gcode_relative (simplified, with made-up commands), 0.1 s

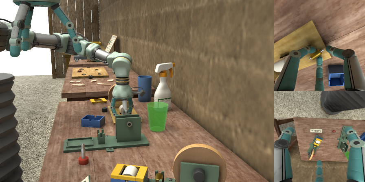R 445 -78 374, 0 0 -100, 0 100 0, 142, tips 0 -82 147, 71 41 147, -71 41 147. L 440 499 27, 0 0 -100, 50 -87 0, 31, tips 0 29 146, 19 -10 147, -18 -10 147. Base. Camera 826 -623 420, -27 94 -23, 96 28 0

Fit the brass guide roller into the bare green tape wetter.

T2 G91 G1 X0.0 Y0.0 Z0.0 A0.0 B0.0 C0.0 S29.0
T2 M100 (index) -3.6 2.0 0.0
T2 M100 (middle) 3.3 1.9 0.1
